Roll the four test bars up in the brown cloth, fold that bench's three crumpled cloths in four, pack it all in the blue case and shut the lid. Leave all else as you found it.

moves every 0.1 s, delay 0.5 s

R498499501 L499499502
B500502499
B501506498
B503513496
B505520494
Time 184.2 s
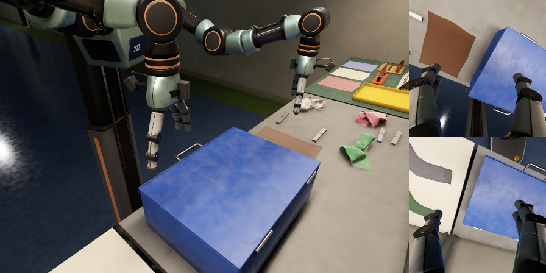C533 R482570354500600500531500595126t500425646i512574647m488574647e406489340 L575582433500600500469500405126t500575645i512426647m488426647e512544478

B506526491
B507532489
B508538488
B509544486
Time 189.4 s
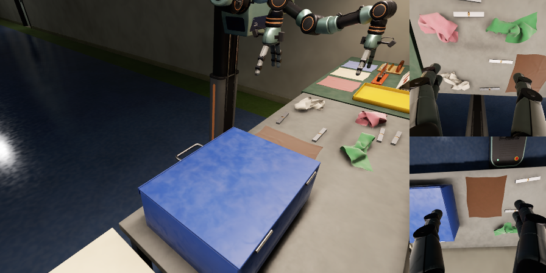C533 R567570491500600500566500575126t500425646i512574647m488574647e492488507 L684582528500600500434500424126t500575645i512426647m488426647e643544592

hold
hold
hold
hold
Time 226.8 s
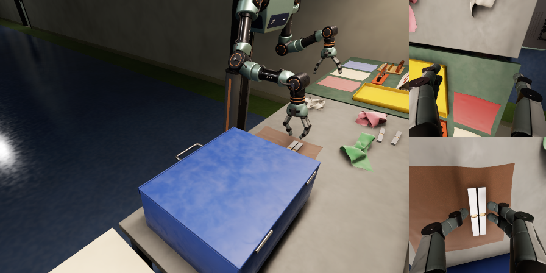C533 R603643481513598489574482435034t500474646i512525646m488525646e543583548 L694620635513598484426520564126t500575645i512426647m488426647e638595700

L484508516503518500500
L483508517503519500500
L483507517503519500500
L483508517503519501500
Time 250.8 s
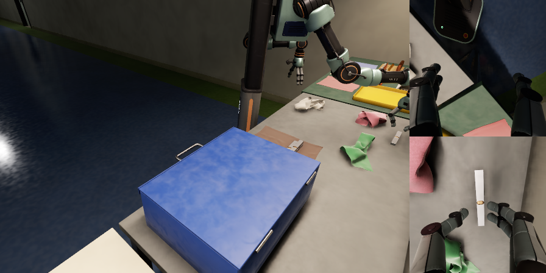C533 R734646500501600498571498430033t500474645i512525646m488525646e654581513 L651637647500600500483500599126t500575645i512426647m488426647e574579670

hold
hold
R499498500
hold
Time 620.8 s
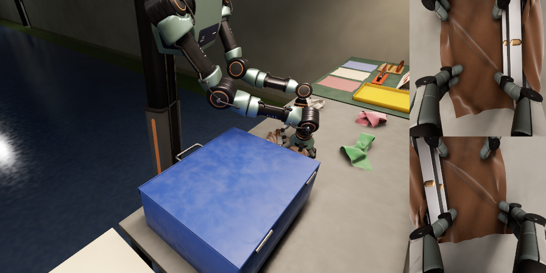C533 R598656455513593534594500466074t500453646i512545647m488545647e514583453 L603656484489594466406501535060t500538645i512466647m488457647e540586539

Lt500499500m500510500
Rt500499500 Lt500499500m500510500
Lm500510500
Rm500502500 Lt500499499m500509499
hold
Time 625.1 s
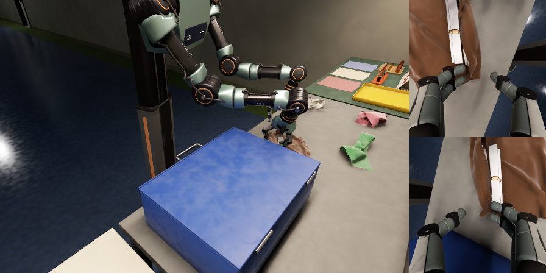C533 R572639460489593536593522470044t500469645i512530647m488530647e504583458 L585640501467592480410476537045t500532646i512470646m488470647e534585544

hold
hold
hold
hold
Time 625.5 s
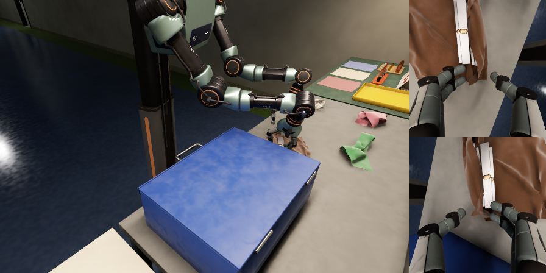C533 R575641458488593536592523470044t500469645i512530647m488530647e504584458 L588641499466592481411475537045t500532646i512470646m488470647e534585544

B495500500
B485501501
B476501502
L495497502 B477501502
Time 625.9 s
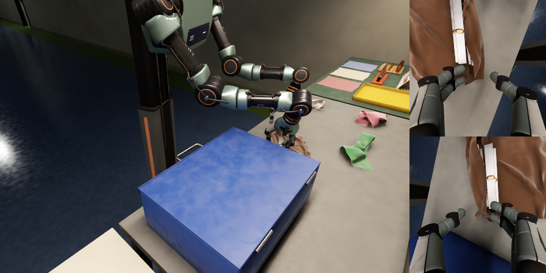C533 R575641459489593536592523470044t500469645i512530647m488530647e504583458 L587641500467592481411475537045t500532646i512470646m488470647e534585544

hold
hold
hold
hold
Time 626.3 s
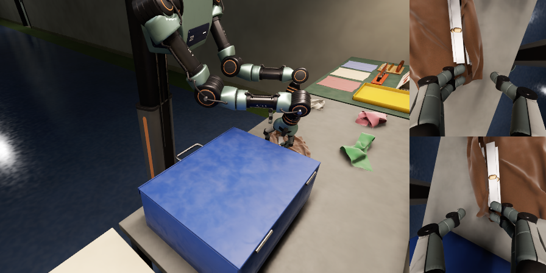C533 R571641461488593536592524470044t500469645i512530647m488530647e499584461 L583641502466592481411475537045t500532646i512470646m488470647e528585546

hold
hold
hold
hold
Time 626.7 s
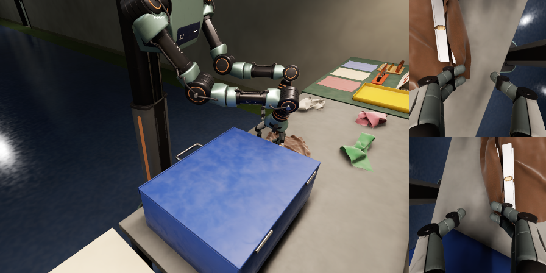C533 R567640462489593536593523470044t500469645i512530647m488530647e497583462 L579641504467592480410476537045t500532646i512470646m488470647e526585548

hold
hold
Ri500499500m500499500 L501500500t500499500i500501500m500501500
R500501499499502499500t500502500i500498500m500498500 L503500500501500500500t500497500i500502500m500502500
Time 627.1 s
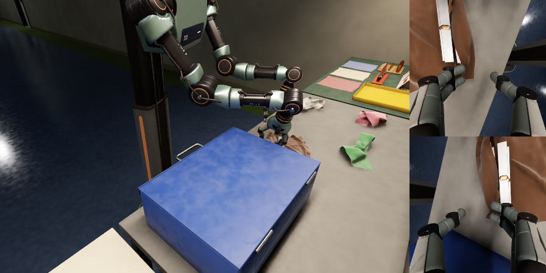C533 R567640462489593536593523470044t500469645i512530647m488530647e497584462 L579640504467592480410476537045t500532646i512470646m488470647e526585548

R501502497498504499500t500507499i500494499m500494499 L507500500503501501500t500492498i500506499m500506499
R502504495497505498500t500503500i500498500m500498500 L510501499504501501500t500497500i500502500m500503500
R504504494497505498500t500507499i500494499m500494499 L512502499503501501500t500501500m500501500
R504505494497505499500t500498500i500501500m500502500 L513502498503500501500t500503501
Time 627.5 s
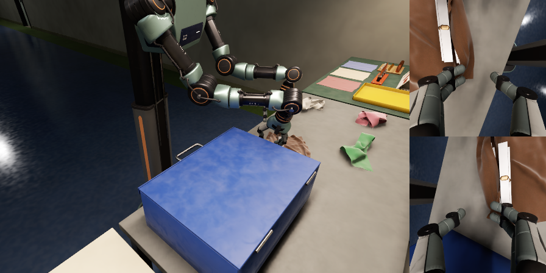C533 R568641462488593536593523470044t500469645i512530647m488530647e497583462 L580641503467592480410475537045t500532646i512470646m488470647e526585548

R504504494497505499500 L512501499504500501500m500499500
R503504495497505498500t500496501 L511501499504501501500
R502504495497505498500 L510501499503501501500
R503503495497505498500 L511501499503501501500
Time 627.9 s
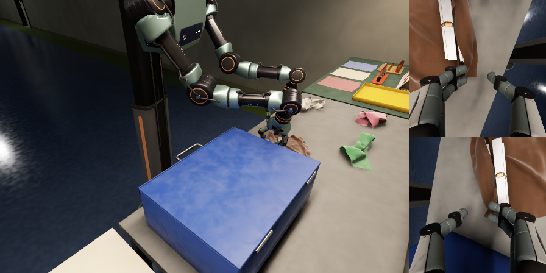C533 R569642460493594533591520464036t500474645i512527646m488526646e496584462 L584642503465592485411472537037t500527645i512473646m488473647e532581546

R503503495498505498500 L510501500503501501500
R502502497 L507500500
R500501499499501500500
hold
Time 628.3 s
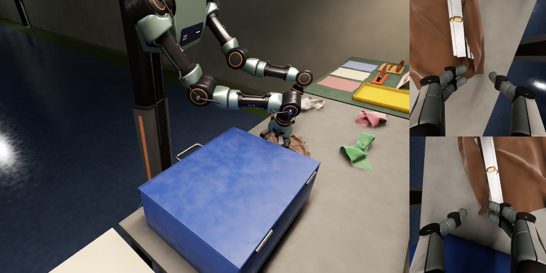C533 R571645458497595530588517456039t500471645i512527646m488528646e496584461 L589643502463592490412468536039t500529646i512473646m488472647e541574544

hold
hold
hold
R498506499499502500500 L497505501500500499500
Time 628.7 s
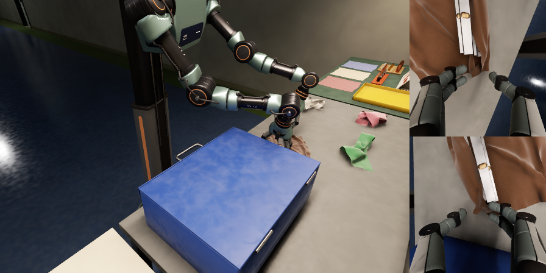C533 R572646456499596528586515452040t500471646i512527646m488528646e496584461 L593644502461592493413466536040t500529646i512473646m488472647e547567542

R498512498499503500500 L496511502500500498500
R497515498499504501500 L495514502
R498514498498504501500 L495512502499499498500
R500510498498503500500 L495509502
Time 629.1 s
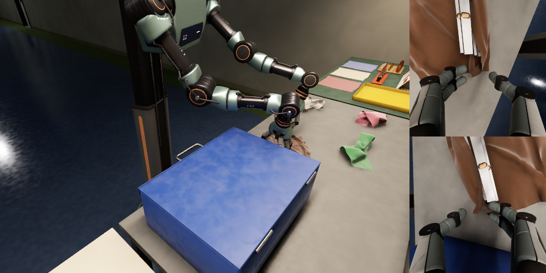C533 R572646456499596528586515452040t500471646i512527646m488528646e496584461 L592644502462592493413466536040t500529646i512473646m488472647e546568542

R502504499 L494505502
R503500499500501500500 L494501502
R503498499 L493500503
R504497498 L492499503
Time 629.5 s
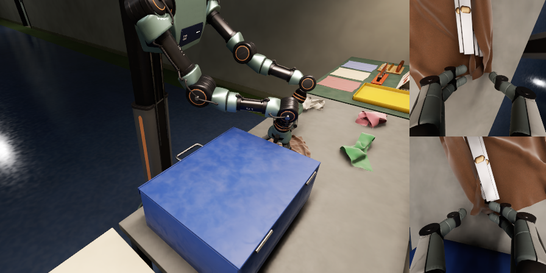C533 R572652455499597526584515447040t500471646i512527646m488528646e495584460 L591649503464593492412469536040t500529646i512473646m488472647e545569542

R503497499 L492498503
R504496499 L493498502
R503496499 L494499502
R502497499 L496499502
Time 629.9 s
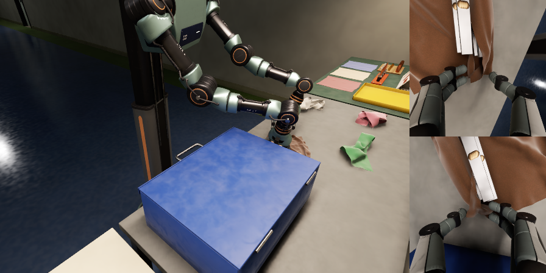C533 R573653455500597525583514445040t500471646i512527646m488528646e497583460 L589651503464593492412469535040t500529646i512473646m488472647e542572543

hold
hold
hold
hold
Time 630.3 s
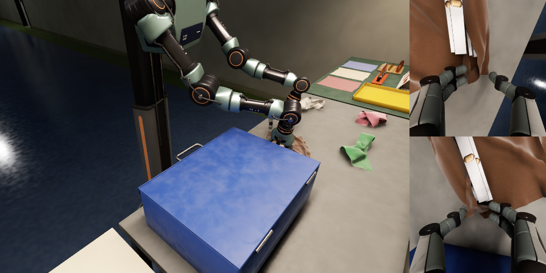C533 R575652454500597525583514445040t500471646i512527646m488528646e499582459 L587651504464593492412469535040t500529646i512473646m488472647e539576544

hold
R499498501t500504500i500498500m500497500 L499498500t500496500i500503500m500503500
R499497501t500512500i500489501m500489501 L500497499t500488500i500511500m500512500
R498497501t500512500 L501496499t500488500i500512500
Rt500508500i500489500m500489500 L502497500t500495500i500504500m500505500
R497498502t500509497i500494498m500493498 L502498500t500491497i500506498m500507498
R497497502t500503500i500496500m500496500 L502498499t500497500i500503500m500503500
